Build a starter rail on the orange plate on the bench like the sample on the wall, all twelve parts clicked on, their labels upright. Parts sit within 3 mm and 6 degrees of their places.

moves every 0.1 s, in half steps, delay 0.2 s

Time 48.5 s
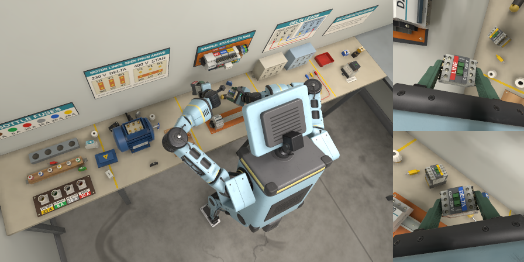C566 R597845467453569555532455583064e696784447 L547815457486567573529573438064e508769356

R514484521505498494500
R531470543511494488500
R540460557515490484500
R543458559517490480500e527462490
R534462548515492484500e519466492
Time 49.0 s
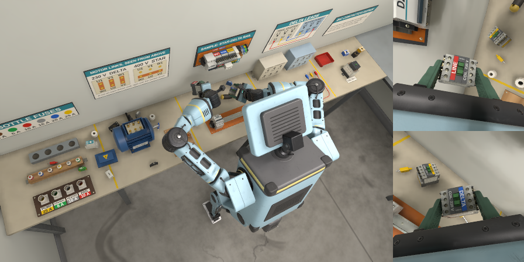C566 R601842473455568558527449582064e699781446 L547815457486567573529573438064e508769356

R522474534508494489500e512478494 L504500498500500500500
R512488517505498494500 L530512500496502495500
L562526504494504488500
L589540504494506481500
R500498500 L606546504495506476500e533528547
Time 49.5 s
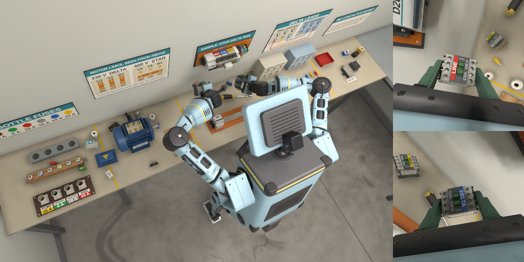C566 R607835484459567562516439577064e704774444 L551817458489569572531571437064e509769358

L611550505498504479500e539530549
L609552504503504482500e541538548
L607558497498506479500e538546543
L602570486487508470500e529552534
L586580472473514460500e511558516
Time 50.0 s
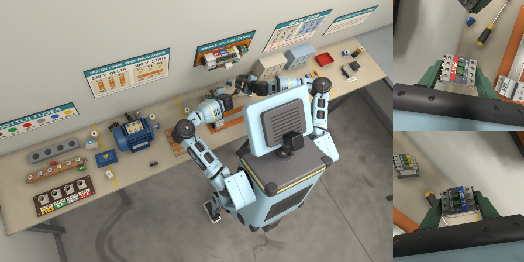C566 R607835484459567562516439577064e704774444 L580831460506571570541563433064e518778370

L565586453463520450500e492566497
L533584442459520447500e474572475
L510576440461520449500e469590462
L497560450471516458500e474598458
L492554464482510471500
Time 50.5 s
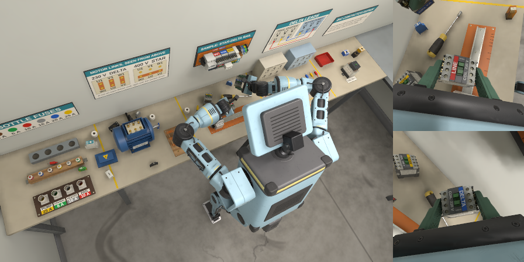C566 R607835484459567562516439577064e704774444 L599854449547577544547520414064e519795373

L492546477491506486500
L494538488
L495524494
hold
hold
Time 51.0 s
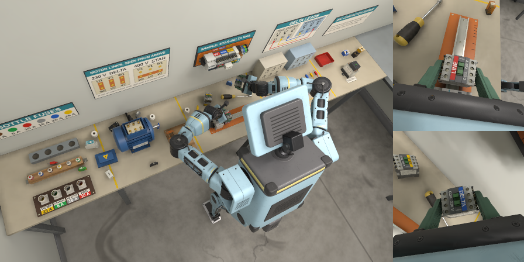C566 R607835484459567562516439577064e704774444 L597868442564571530543500410064e516813365

hold
L492502497500498497500
L486506495499498494500
L489508494
L497506498
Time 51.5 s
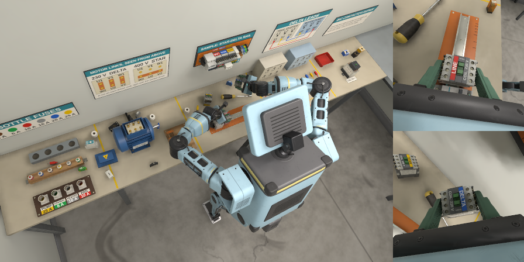C566 R607835484459567562516439577064e704774444 L596869442564570531544500410064e516814364

L500506500
L500506500
L499504502
hold
L502498497
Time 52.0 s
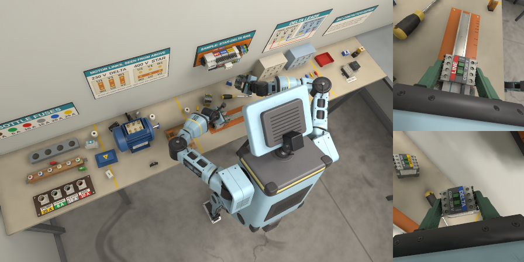C566 R607835484459567562516439577064e704774444 L595871441565570531544499410064e515816363

L505500494
L502502497
L501504498
L504512501
L506520502
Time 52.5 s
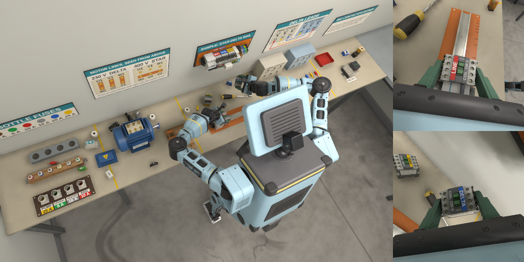C566 R607835484459567562516439577064e704774444 L595871441565570531544500410064e515816363

L507526500
L509532502
hold
L507528500
L504514501
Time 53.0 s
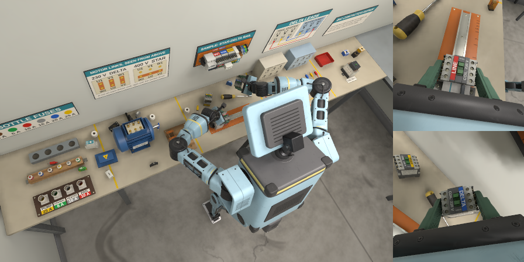C566 R607835483459567562516439577064e703774444 L595871441564570531544500410064e516816363

L501500498
L501498498
hold
hold
hold
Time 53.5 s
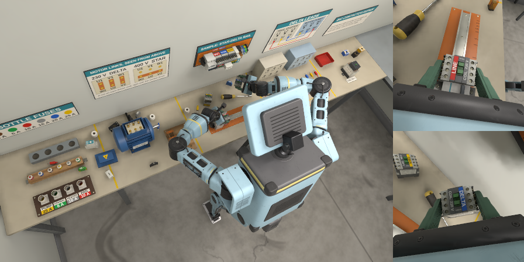C566 R607835484459567562516439577064e704774444 L595871441564570531544500410064e515816363

L501498498498500499511
hold
hold
L500502500498500499500
hold
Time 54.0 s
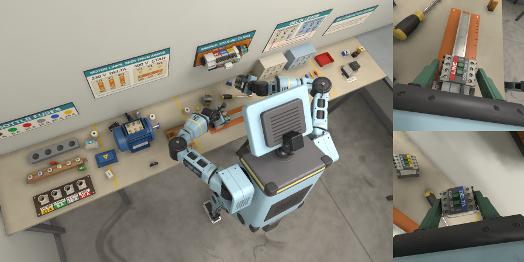C566 R607835484459567562516439577064e704774444 L595870441565570531544500410075e515816363

hold
hold
R499516474490492500500 L486484492
R499536447481482498500 L472468487
R499550424478470496500 L468462486
R499558412476460495500e518506496 L469462484
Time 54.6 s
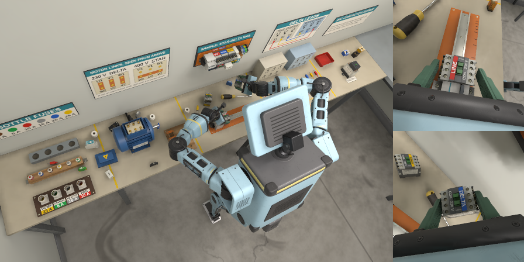C566 R607837481458569558514441580064e704775444 L594869441565570531544499410075e514816362

R497558413468458499500 L466466485500498503500
R496548422461458506500 L464470485501494506500
R497538433457462511500e521532498 L460482487502484514500
R499528444460466513500e528562499 L457488491503476522500
R498526449462470514500e524580498 L459490492506470529500
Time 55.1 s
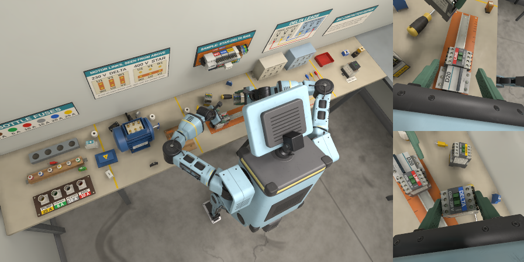C566 R607851459445581519482466592064e710777444 L585860436563571533546500411075e507809356

R497530453464474515500 L455494494509464532500
R497532458468478516500 L452494494513460532500
R495536466477486510500 L448496493518456533500
R496536479491494506500 L443492493523454532500
R496526489 L446488492524458525500e498512493
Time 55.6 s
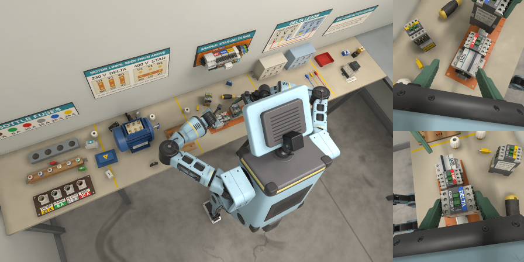C566 R607860445436573475460496591064e714796443 L572857434529580552567521429075e502800352

R498512496500500500500 L453488493521470518500e498508493
L469492494513482512500
L485500496
R502498501 L497500500
hold
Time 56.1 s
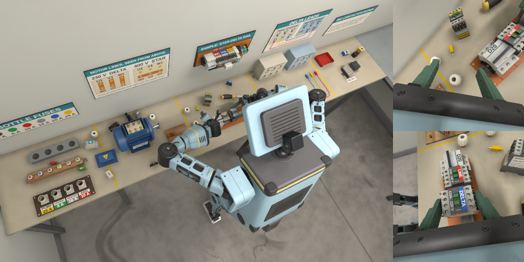C566 R606866442435570470457500590064e713801443 L559855431492572569578548459075e501803349

hold
R496502499
R490508497497498500500
R485512496497496500500
R484512495
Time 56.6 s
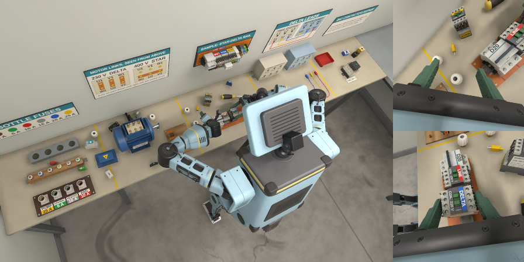C566 R605866442435570470457499590064e713801443 L559855431492572569578548460075e501803349

R485510496500498500500
R490508497
R494506498
R497506500
R500506500
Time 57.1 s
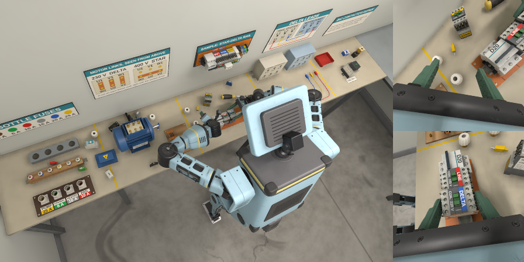C566 R602869441436570467455501589064e709804444 L559855432492572569578548460075e501803349

R500506500
R499502502
hold
R501500498
R504500495
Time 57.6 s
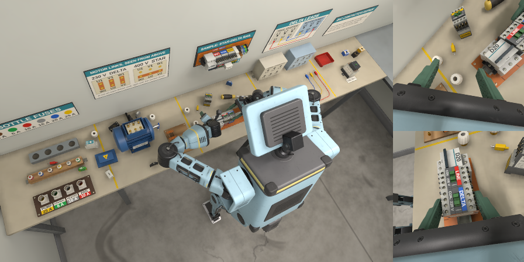C566 R601871441436570467455501589064e708805444 L559855432492572569578548460075e501803349

R504502495
R501506498498498499500
R498512499
R497522498
R495528496
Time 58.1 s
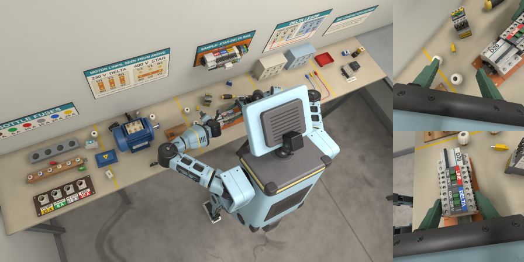C566 R601871441436569467455500589064e708805444 L559855431492572569578548460075e501803349

R495532496
R495534496
R496530495
R498516499
R501502498
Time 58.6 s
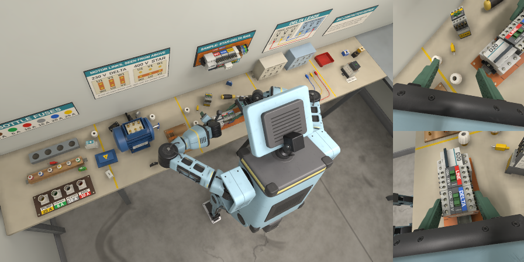C566 R601871441436569467454500589064e707806444 L560855431492572569578548460075e502803349

R501498498
Re496490502
hold
hold
R500500500498500499511
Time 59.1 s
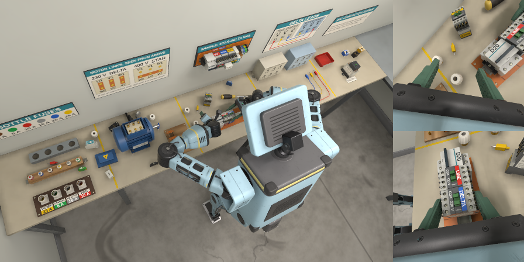C566 R601871441436569467454500589064e708805444 L559855432492572569578548460075e501803349

hold
hold
hold
hold
hold
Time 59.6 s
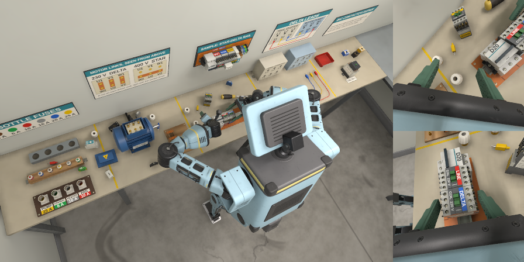C566 R601871441436570467455501589075e708805444 L559855431492572569578548460075e501803349

R515486506 L474506481498492496500
R532470514 L445510459494482491500
R540462517 L420512443494472488500
R537462517 L406512435495464486497e466494412
R530462523503500500500 L400514430500456487500e473494410
R524464528508500499500 L399514432503450490497e479500412
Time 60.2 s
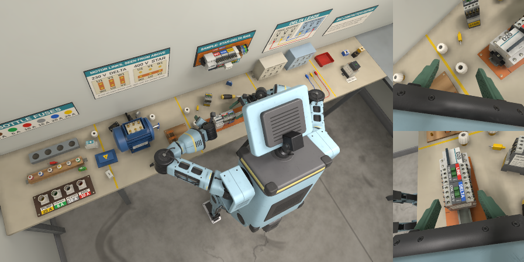C566 R607866444436570467455501589075e713802443 L549857424487574566585542469075e497803339

R504474535530498497500 L399514432507446490500e486502412
R482488541552494494500 L399514432510444487500e492498414
R473492537560494493500e470446513 L409512437511448486500e495494424
R474500531559494491500e466446512 L422514444511452486500e498494436
R477496530557494490500e462450511 L425510449511454486497
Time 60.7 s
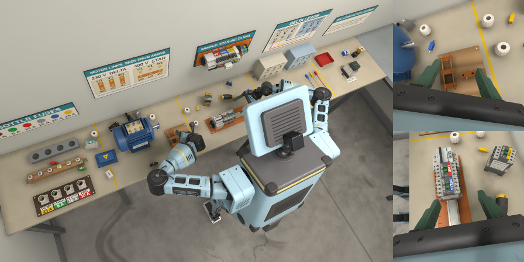C566 R610858453438576482453482586075e716794442 L521860404467574558594531514071e492802313

R480494530558494489500e458462509 L425510449511454486500
R481498528558494486500 L427512448514454485500
R476492532560494483500 L420510443516450485500
R474494535563494479500 L409514435519442482500
R472490534558496483500 L400512430523438482500
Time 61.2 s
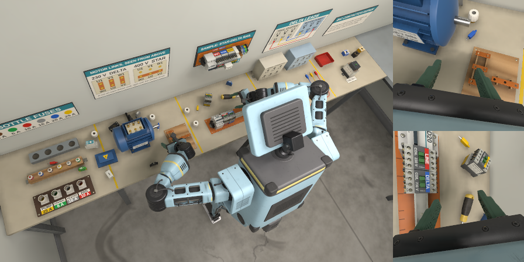C566 R603857461445580523444444561075e706783445 L500863389453573549581514557068e492799296

R474492528542498487500 L401514429525438484500
R484494518524498491500 L401514429528438486500
R494498508 L403514430530440487500
R500500503503500500500 L404514428525442486500
L404514428521444486500
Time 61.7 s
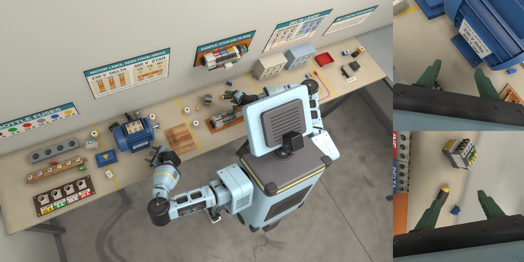C566 R596855468453569554434431530075e693785447 L473867369440572534536486592068e496794281

L403516426509442482500
L405518424496440475500
L409518432486444472500
L413516443476448475500
L421514461474454478500
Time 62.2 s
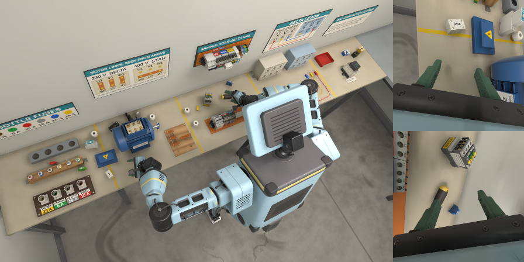C566 R596855468453568555434431530075e693785447 L447871348440579509478472594068e498791277

L436510499478462483500e478532600
L448508529481470488500
L462510534486482495500
L477520520
L488514509
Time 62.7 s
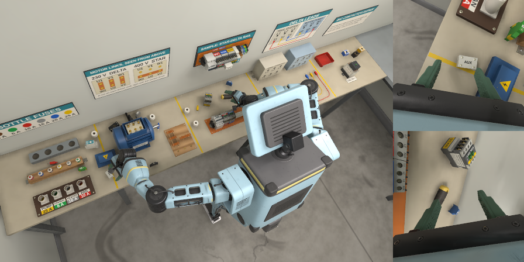C566 R596855468453568555434431530075e693785447 L427875342460587472438497579068e492799299

L498504503499500502500
hold
hold
hold
L498502499
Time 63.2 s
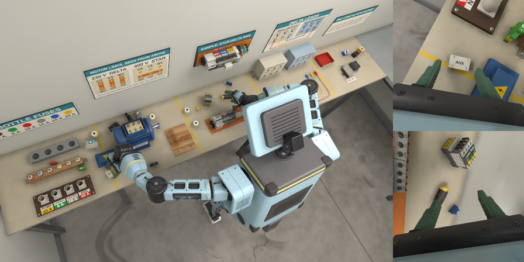C566 R596855468453568555434431530075e693785447 L424878345462587468436500577068e492803307

L490512493
L484524488500502500500
L484528488
L489522492
L495512496
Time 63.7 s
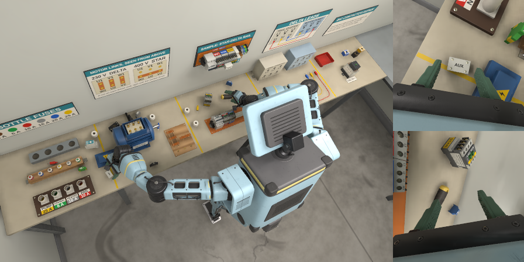C566 R596855468453569555434431530075e693785447 L422880343461587468436500577068e492804308

L498504499
hold
hold
L500500500500500500465
hold
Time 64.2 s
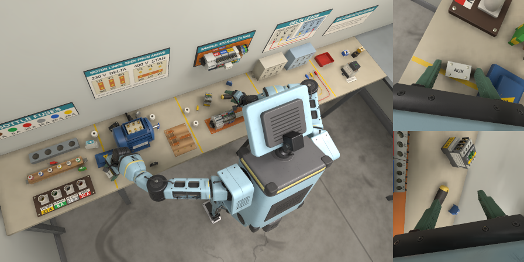C566 R596855468453569555434431530075e693785447 L420883342461587468437500577068e492805310

hold
hold
hold
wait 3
R521500518496510505500 L503478492502500501500
R543500537493520510500e532502497 L508458483503502502500
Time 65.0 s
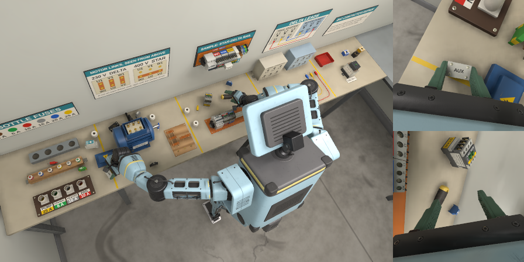C566 R596855468453569555434431530075e693785447 L420883342461587468437500577043e492805310

R554498545490528513500 L520454473510510507500
R556498549490534517500 L531462466516516512500
R557500550488538519500 L543468469521518516500
R554500548491536518500 L559472501526522519500
R551500545492532517500 L574478528528526523500
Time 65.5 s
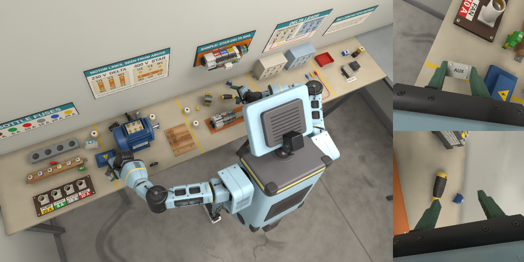C566 R606855478458568560449428547075e702787446 L424874337454586477442491581043e493798293

R546502539494526515500e528506493 L587480547529528524500
R536500532496518509500 L596482562530532523500
R523498520499510504500 L601484568522534517500
R507498508 L604488568510532507500
L604490568500530503500
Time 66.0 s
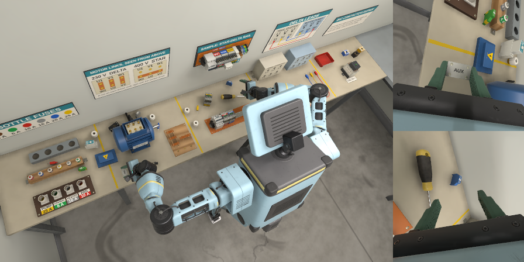C566 R619856490466568565475427563075e710790444 L445868345435575512469459586043e499789273

R499500502500500500500 L603492569496530499500
L603492566494530498500
L604490565494530498500
L605490566496532499500
L604490568496534499500
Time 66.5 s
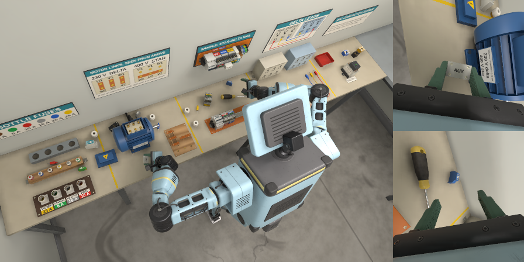C566 R620855491466567566476426563075e711790444 L474865364439573533497457590043e498792277

L605490566496534499500e483522560
L605490566498536499500
L604490568500536500500
L607492564498536499500
L605490566500536500500
